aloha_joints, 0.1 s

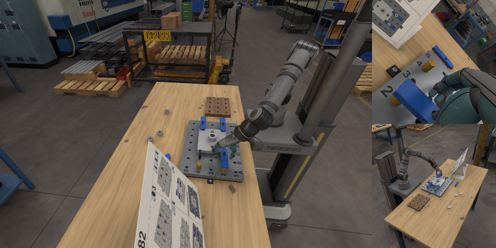R joints -94 21 -35 109 -33 39 86, 332 358 68, 0 1 -100, 100 2 0, 44, tips 12 11 105, 18 68 106, 4 67 106. Torso joints 506. Base. Camera 417 882 633, 10 -78 -61, -99 -12 -1
[-1.647, 0.362, -0.606, 1.910, -0.578, 0.687, 1.496, 0.54, 0.012, 0.011, 0.105, 0.018, 0.068, 0.106, 0.004, 0.067, 0.106, 0.506, 0.000, 0.000, 0.000]

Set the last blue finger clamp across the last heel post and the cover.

[-1.618, 0.321, -0.599, 1.856, -0.554, 0.750, 1.417, 0.54, 0.013, 0.011, 0.105, 0.018, 0.068, 0.106, 0.004, 0.068, 0.106, 0.506, 0.000, 0.000, 0.000]
